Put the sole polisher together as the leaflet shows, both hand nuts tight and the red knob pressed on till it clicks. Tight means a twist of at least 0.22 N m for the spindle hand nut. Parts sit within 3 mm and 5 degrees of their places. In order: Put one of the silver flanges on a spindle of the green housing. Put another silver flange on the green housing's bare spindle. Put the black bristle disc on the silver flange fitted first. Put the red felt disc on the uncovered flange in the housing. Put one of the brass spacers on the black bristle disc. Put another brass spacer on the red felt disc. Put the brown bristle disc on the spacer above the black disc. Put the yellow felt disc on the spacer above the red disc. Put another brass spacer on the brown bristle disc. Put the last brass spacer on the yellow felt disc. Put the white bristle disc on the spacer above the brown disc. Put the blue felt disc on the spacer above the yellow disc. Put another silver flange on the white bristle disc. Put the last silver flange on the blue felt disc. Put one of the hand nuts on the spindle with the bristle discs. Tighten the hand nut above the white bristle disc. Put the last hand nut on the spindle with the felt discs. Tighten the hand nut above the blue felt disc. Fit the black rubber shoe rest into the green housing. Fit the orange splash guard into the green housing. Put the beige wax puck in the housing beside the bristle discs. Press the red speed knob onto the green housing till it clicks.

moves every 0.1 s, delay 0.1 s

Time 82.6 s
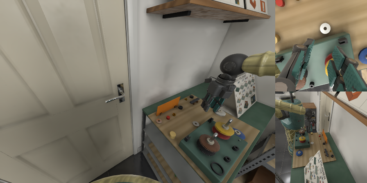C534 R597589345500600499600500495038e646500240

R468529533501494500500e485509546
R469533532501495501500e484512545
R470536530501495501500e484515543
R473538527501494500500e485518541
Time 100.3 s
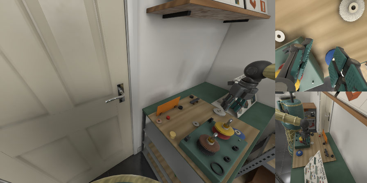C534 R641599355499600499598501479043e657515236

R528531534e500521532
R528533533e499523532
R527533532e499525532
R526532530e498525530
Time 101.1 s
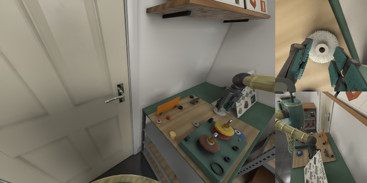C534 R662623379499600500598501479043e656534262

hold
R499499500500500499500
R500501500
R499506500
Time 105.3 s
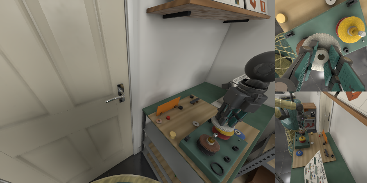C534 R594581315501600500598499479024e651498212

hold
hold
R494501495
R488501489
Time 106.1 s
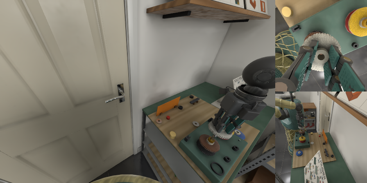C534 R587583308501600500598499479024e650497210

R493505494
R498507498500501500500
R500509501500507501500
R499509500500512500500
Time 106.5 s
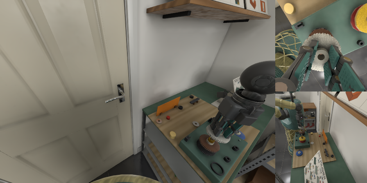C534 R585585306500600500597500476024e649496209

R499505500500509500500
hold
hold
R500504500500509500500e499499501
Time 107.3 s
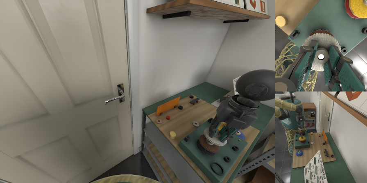C534 R585591306500600500583500444024e646493211

R499513500
R500511500
R500506500
R499502500
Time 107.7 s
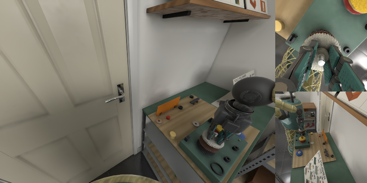C534 R585596306500600500579500439024e645492213

hold
hold
R500501500500500500519
hold
hold
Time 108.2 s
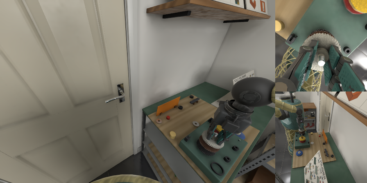C534 R585596306500600500579500439028e645492213

hold
R499494500
R499482500e500498492
R502468501e499498486
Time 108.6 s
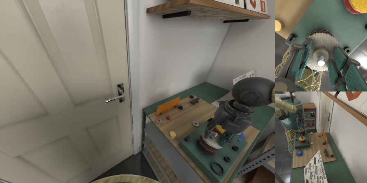C534 R585595306500600500579500439043e645492212

R507458503e498496482
R517458506e500499483
R531467512e505505487
R542480517e509510493
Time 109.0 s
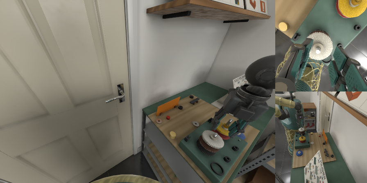C534 R589579307500600500579500439043e645491206

R548493519e511513499
R549504519e512514503
R548511519e513515505
R547516518e513515507
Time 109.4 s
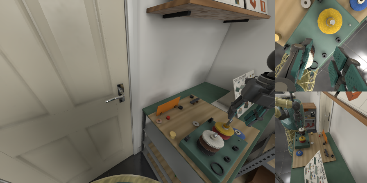C534 R608575315500600500580500439043e650497204

R546521518e512516509
R543525517e511516510
R541529516e511516511
R539532515e512517512
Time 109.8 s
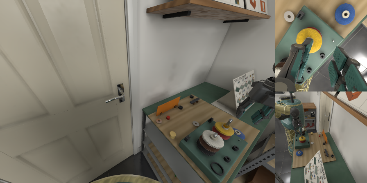C534 R628583323499600500580500439043e655504208

R537536514e511518513
R533540513e510518514
R529542512e510519514
R525545511e510519515
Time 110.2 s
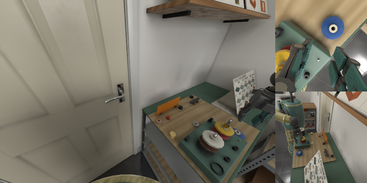C534 R644598329499600500580500439043e660512214

R521548508e509519515
R515543506e508517513
R508534503e506514510
R503521502
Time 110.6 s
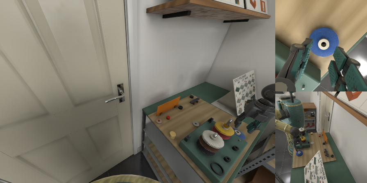C534 R654618333500600500580500439043e664520220

R501509501
R500502500
hold
hold
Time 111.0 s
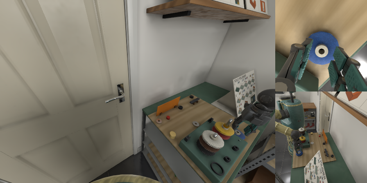C534 R655623333500600500580500439043e665522222

R500507500
R500513500
R500514500
R500511500
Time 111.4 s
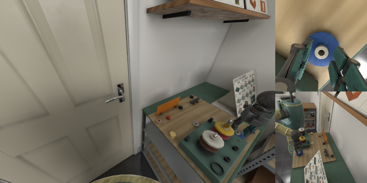C534 R655627333500600500580500439043e665523223

R499507500
R499503500
hold
R500500500500500500460
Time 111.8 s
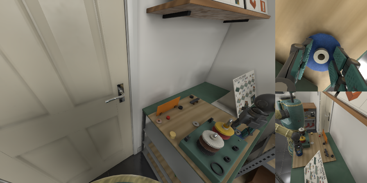C534 R655630333500600500580500439043e666524224

R500500500500500500460
R499500500500500500464
hold
hold
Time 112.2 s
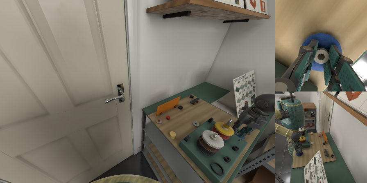C534 R655630333500600500580500439023e666524224

hold
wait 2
R498488500e500498496
R496475500e498493492
R490463498e494486490
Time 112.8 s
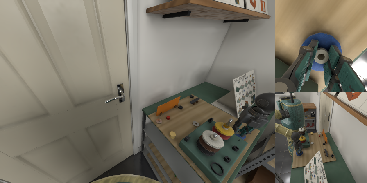C534 R654627333500600500580500439023e665524223

R484455497e492482489
R480452497e491480489
R479453496e490480490
R477454496e489480491
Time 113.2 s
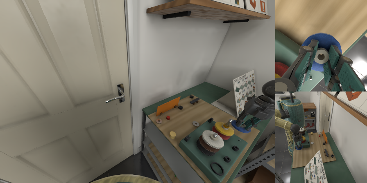C534 R648608332500600501580500439023e663516218

R475454496e488480492
R472456495e488480493
R471460495e488482494
R474471495
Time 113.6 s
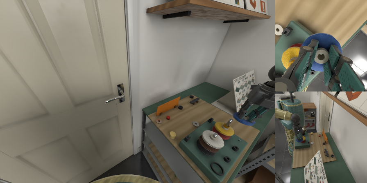C534 R637588330500600501580500439023e658508213

R479483496
R489492499
R496498500
hold
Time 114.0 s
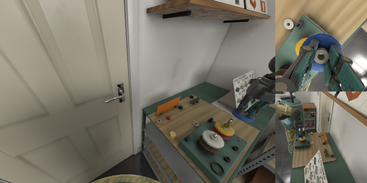C534 R630581328500600500580500439023e654502212

hold
R492500498
R484501496
R479502495
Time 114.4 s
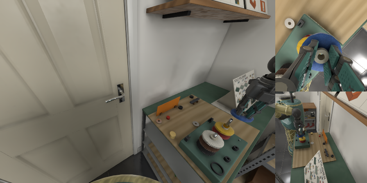C534 R627582328500600500580500439023e654502212

R477502495e498497502
R479503496
R484505497
R491506498
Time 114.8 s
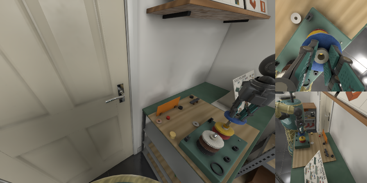C534 R618583326501600500580500439023e652500213

R497507499500499500500
R500508500500493500500
R500508500500487500500
R499505500500491500500
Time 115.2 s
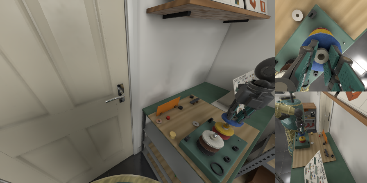C534 R617587325500600500584500446023e653501214

R499501500500497500500
hold
hold
R500504500500492500500e506508501
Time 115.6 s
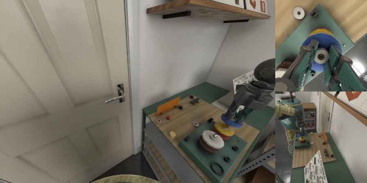C534 R617588325500600500587500450023e654502214

R500509500500483500500e509513502
R500511500500480500500e508513503
R500514500500482500500
R500512500500489500500
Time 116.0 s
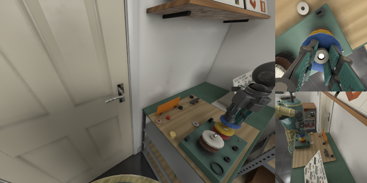C534 R617591325500600500596500472023e656506214

R499512500500496500500
R499511500
R499507500
hold
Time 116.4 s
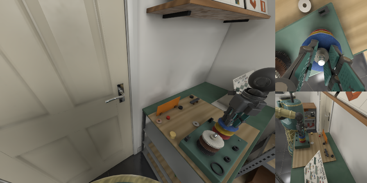C534 R617596325500600500598500479023e658508216

hold
R500500500500500500519
hold
hold
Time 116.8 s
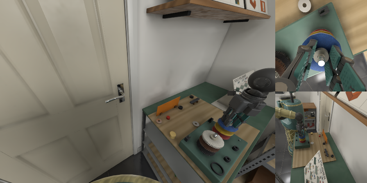C534 R617596325500600500598500479037e658508216

hold
R499498500
R498487501e499498498
R495475502500500500515e496493498
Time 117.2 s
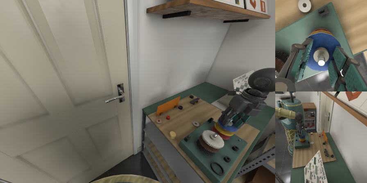C534 R617595325500600500598500479042e658508216

R482469507e489486506
R468472513e483481517
R456484518e480480528
R450497520e479482536
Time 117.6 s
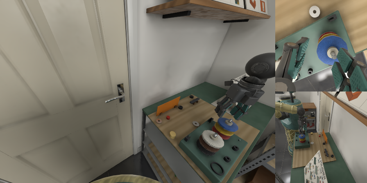C534 R607583329500600501598500479057e653503219

R449507521e479487540
R451513521e479490541
R451518520e478493542
R451522519e477495542
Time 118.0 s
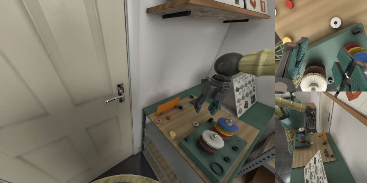C534 R585587338501600500598499479057e643496236

R453524519e477498543
R454526519e476500543
R456529518e475502543
R457532517e475505543
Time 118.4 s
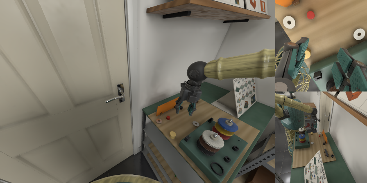C534 R564598346501600500598499479057e632494255

R459534517e474508542
R461537516e474511542
R464539515e475513540
R469541513
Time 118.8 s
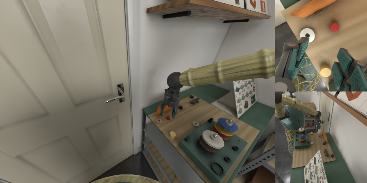C534 R547613353501600500598499479057e620497274

R478536509
R487528505
R495515502
R499505500
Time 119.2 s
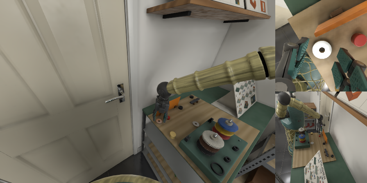C534 R538628357501600500598499479057e610502287

hold
hold
R502509501e505508503
R503516501500500501500e505512506
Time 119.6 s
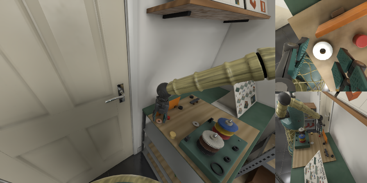C534 R538628357501600501598500479057e610503288

R503514500
R500507500
R499502500
hold
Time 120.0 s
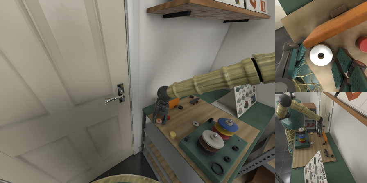C534 R539633357500600500598500479057e611506290

R500500500500500500460
R500500499500500500460
R499500500500500500460
R500500500500500500490
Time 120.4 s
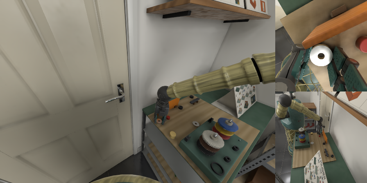C534 R539633357500600500598500479039e611506290

R500500500500500500490
R500500500500500500490
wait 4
R501487498
R504474496e507489485
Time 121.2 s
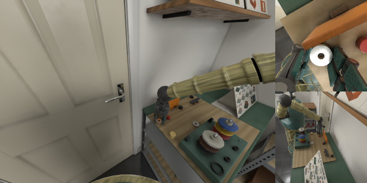C534 R539633357500600500598500479039e611506290

R511463489e515485475
R519459482e520482465
R524459476e524481459
R527462472e525484457
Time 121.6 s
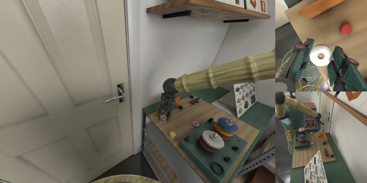C534 R545617351499600501598501479039e617499279

R529465471e525487455
R530467470e524490453
R531468469e524492452
R531469468e524495451
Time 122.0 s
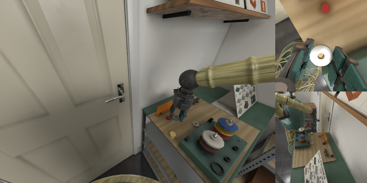C534 R558601338499600501598501479039e628493258

R532472468499500499500e523498450
R534473467e522501449
R534476466e522503448
R533480467e521506450
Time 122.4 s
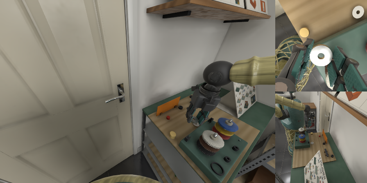C534 R572589324500600501598501479039e639492235

R528489472e517508460
R520497480e511508473
R510501491
hold
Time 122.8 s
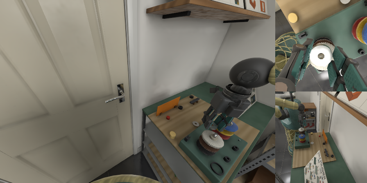C534 R583585313500600501598501479039e647495217

R500500500
hold
R500500498
R501501493
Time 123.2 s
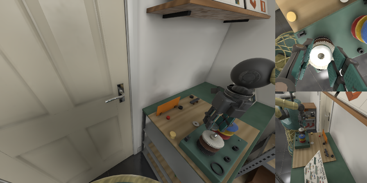C534 R583585313500600500598500479039e647495216

R503502487
R504504484
R503506486
R501507493
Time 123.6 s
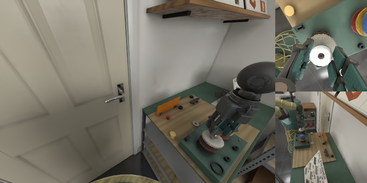C534 R585586307500600500598500479039e649496212

R500507498499501500500
R500508500499507500500
R500509500500514500500e498497503
R499508500500518500500e496495502
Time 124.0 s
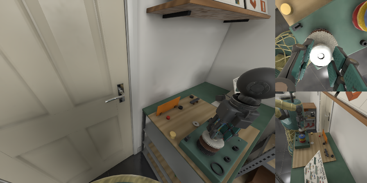C534 R585590306500600499596500471039e649496211

R499508500500520500500e493493502
R499507500500520500500e492492501
R500506500500518500500e492491501
R500502500500511500500e496494500
